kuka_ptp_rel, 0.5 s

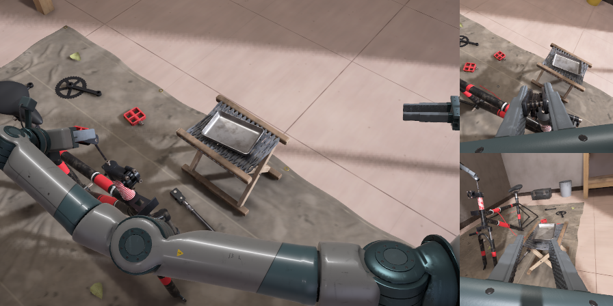R joints 25 23 -13 101 -94 66 -28, 649 -87 586, 33 91 -26, 85 -41 -33, 45. L joints 68 77 -44 35 111 -86 -48, 561 820 707, 63 -35 -69, -19 -94 29, 28. Torso joints 341. Camera -166 537 1596, 58 -7 -81, -11 -99 1

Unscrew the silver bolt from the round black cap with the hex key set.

L: PTP_REL {A1 -2.69, A2 0.69, A3 0.36, A4 1.45, A5 1.87, A6 1.35, A7 0.03}
L: GRIP(0.0)
